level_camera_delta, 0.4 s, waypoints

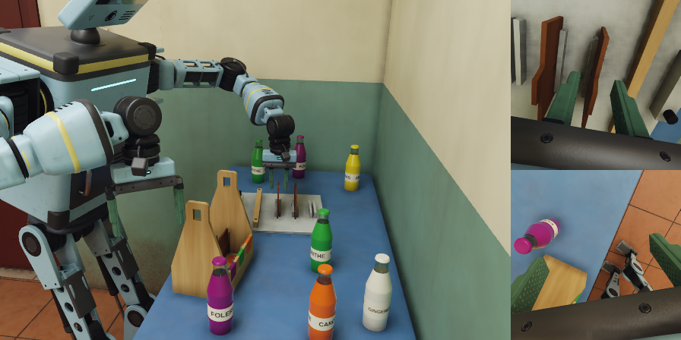R -200 403 771, 5 99 -11, -91 0 -42, 110. L 85 584 1403, 0 100 0, -100 0 6, 35. Base. Camera 697, 0 35 94, 100 -1 0

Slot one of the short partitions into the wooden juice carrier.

R500500500 L500517501500500500500 B500500500
